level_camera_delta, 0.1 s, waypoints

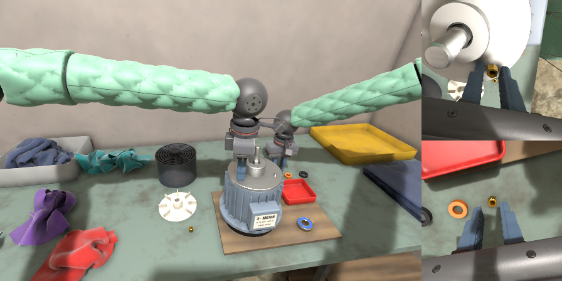R 268 518 659, 0 100 0, -99 0 -14, 23. L 81 355 437, 0 100 0, -14 0 -99, 21. Camera 567, 0 50 86, 100 0 0

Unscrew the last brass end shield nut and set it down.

R500500500500500500500 L500501499500512500500
